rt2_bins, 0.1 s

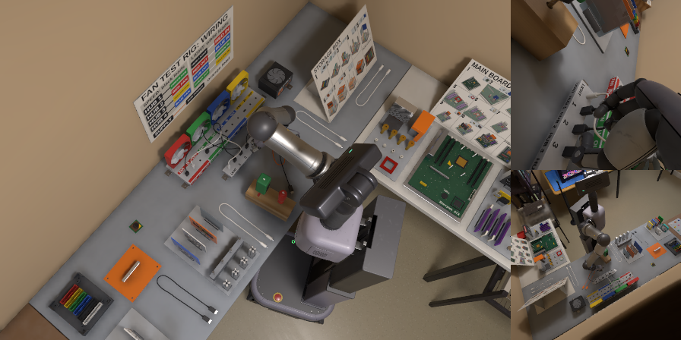R 344 -314 913, 17 -10 -98, 52 86 1, 12, tips 14 22 91, 14 57 92, 5 37 62, -8 34 56. Base. Camera 221 376 2443, 7 -36 -93, -95 -30 5

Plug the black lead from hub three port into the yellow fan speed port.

0 113 134 128 139 143 120 215 128 128 128 128 128 128 128 128 128 128 128 128 128 128 128
